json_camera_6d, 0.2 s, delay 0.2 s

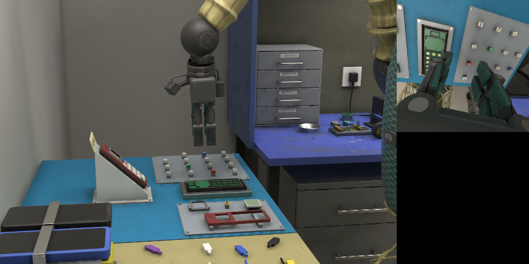R 13 3 1286, 4 91 41, -7 -41 91, 46. Camera 440, 0 -97 -25
{"arm": {"position": [0.013, 0.003, 1.286], "rotation": [-0.997, 0.065, -0.045, -0.067, -0.409, 0.910], "gripper": 0.046}}

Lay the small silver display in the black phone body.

{"arm": {"position": [0.061, 0.087, 1.198], "rotation": [-0.995, 0.032, -0.093, -0.099, -0.316, 0.944], "gripper": 0.046}}
